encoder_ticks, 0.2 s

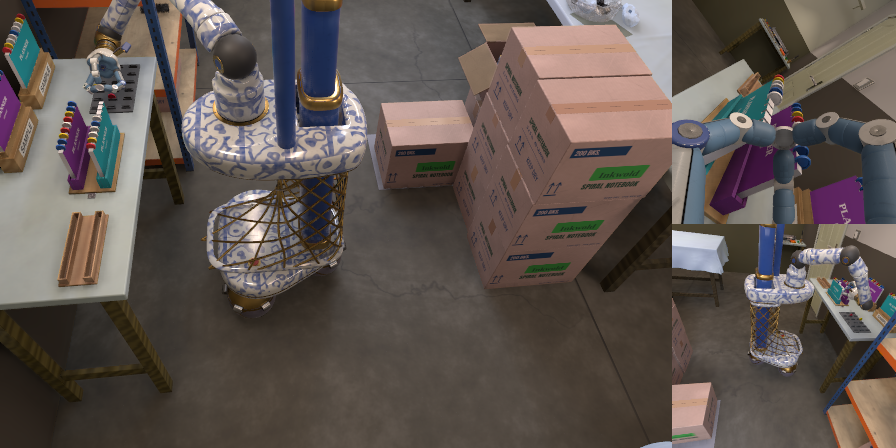R joints 56 65 24 88 40 97 -83, 450 -71 932, -2 100 -2, 88 3 47, 17, tips 0 -17 132, 15 8 132, -15 8 132. Torso joints 512. Base. Camera -10 1170 1915, -12 -58 -80, -99 13 6
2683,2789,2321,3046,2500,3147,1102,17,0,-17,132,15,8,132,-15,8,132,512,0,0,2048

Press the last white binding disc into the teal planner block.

2677,2778,2331,3084,2513,3122,1093,3,0,-13,129,13,5,130,-11,5,129,512,0,0,2048
